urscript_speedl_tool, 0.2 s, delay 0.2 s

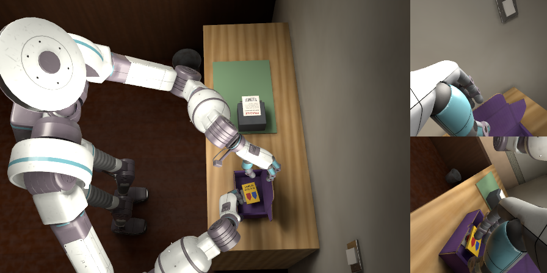R 82 1465 359, 44 89 8, -15 -2 99, 36, tips 21 30 153, 30 86 155, 6 87 154. L 159 1320 450, 16 97 -19, -96 20 18, 38, tips 22 -27 153, 29 -86 154, 6 -86 155. Base. Camera 2393, -3 91 42, 100 3 0

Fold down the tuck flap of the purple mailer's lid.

speedl(in_tool([-0.003, 0.000, 0.000, 0.00, 0.00, 0.00]), a=5) # right
rq_move(177) # right
set_thumb([0.000, 0.000, 0.000]) # right
set_index([0.000, 0.000, 0.000]) # right
set_middle([0.000, 0.000, 0.000]) # right
speedl(in_tool([-0.014, -0.053, 0.010, 0.08, 0.00, -0.33]), a=5) # left
rq_move(180) # left
set_thumb([0.000, 0.000, 0.000]) # left
set_index([0.005, -0.001, 0.000]) # left
set_middle([0.000, 0.005, 0.000]) # left
set_base([0.000, 0.000, 0.00])
